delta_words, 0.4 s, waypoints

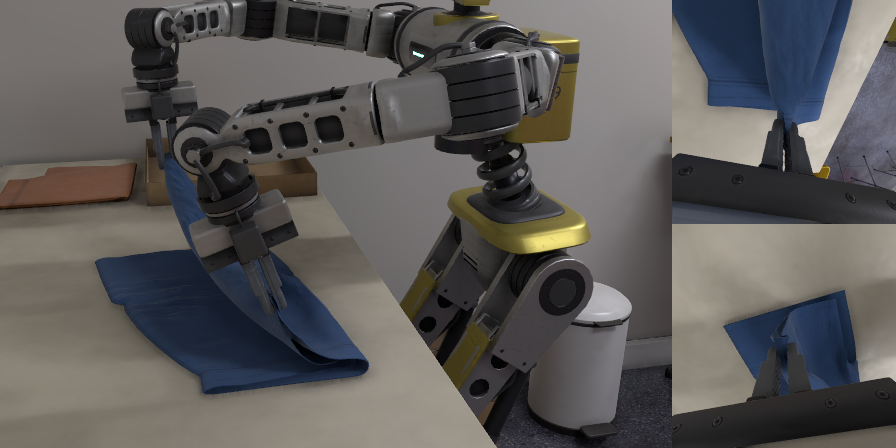R -271 339 1234, 6 100 1, 96 -6 29, 10. L -74 404 849, 31 95 8, 91 -32 24, 5. Base. Camera 1291, 0 34 94, 100 0 0

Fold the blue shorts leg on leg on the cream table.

R right 72 up 65 away 20 cw 1 close 3 L right 39 up 33 away 10 tipnear 1 cw 1 tipleft 6 close 1 B500500500
